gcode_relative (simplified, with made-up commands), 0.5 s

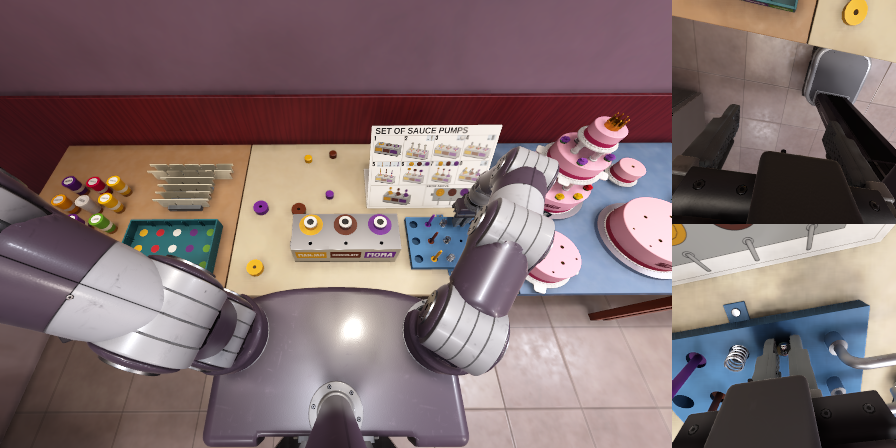R 463 -437 37, -1 0 -100, 1 -100 0, 15. L 140 414 318, 0 0 -100, 1 -100 0, 94. Base. Head 0 62. Camera 6 -1 884, 47 0 -88, 0 -100 0

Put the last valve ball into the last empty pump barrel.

T1 G91 G1 X-1.1 Y8.5 Z31.8 A0.0 B0.0 C0.0 S12.8
T2 G91 G1 X0.2 Y-0.3 Z0.1
